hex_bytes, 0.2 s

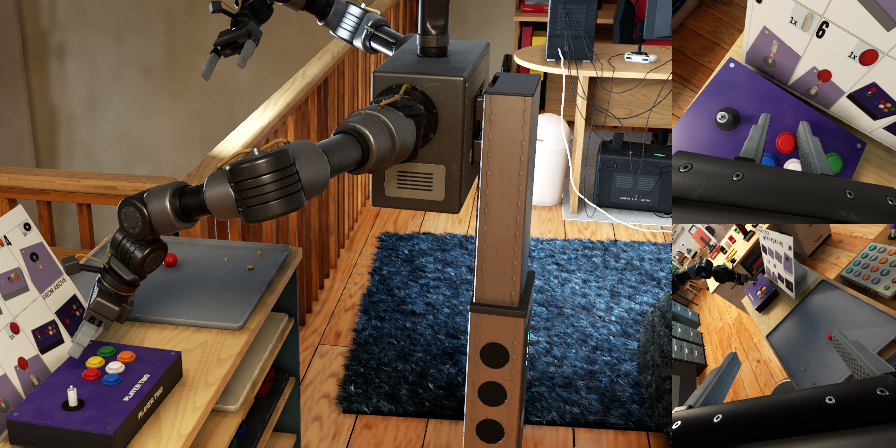R -261 485 2285, -30 57 -77, -75 36 56, 110. L -443 797 1520, -55 83 -6, -11 0 99, 33. Camera 1784, 0 36 93, 100 0 0

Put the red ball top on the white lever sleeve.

8018008018008008000007F0A7F8077687FC8EF821
